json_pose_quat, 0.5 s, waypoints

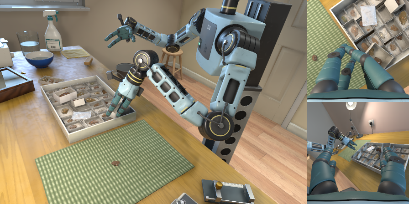R 500 -117 248, 15 98 -13, 92 -18 -36, 112, tips 19 -66 131, 19 66 131, -19 66 131, -19 -66 131. L 479 259 98, 44 1 -90, 0 -100 -1, 0, tips 19 -22 125, 19 -32 140, -19 -11 140, -19 11 140. Camera 409 887 531, -9 -84 -53, -99 4 10
{"right": {"position": [0.500, -0.117, 0.248], "rotation": [0.515, -0.649, -0.378, -0.413], "gripper": 0.112, "thumb": [0.019, -0.066, 0.131], "index": [0.019, 0.066, 0.131], "middle": [-0.019, 0.066, 0.131], "ring": [-0.019, -0.066, 0.131]}, "left": {"position": [0.479, 0.259, 0.098], "rotation": [0.004, -0.974, 0.003, -0.228], "gripper": 0.000, "thumb": [0.019, -0.022, 0.125], "index": [0.019, -0.032, 0.140], "middle": [-0.019, -0.011, 0.140], "ring": [-0.019, 0.011, 0.140]}}

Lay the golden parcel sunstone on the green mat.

{"right": {"position": [0.500, -0.118, 0.248]}, "left": {"position": [0.481, 0.207, 0.088], "rotation": [-0.003, -0.976, 0.005, -0.219], "thumb": [0.019, -0.029, 0.118], "index": [0.019, -0.019, 0.140], "middle": [-0.019, -0.010, 0.139], "ring": [-0.019, 0.010, 0.139]}}
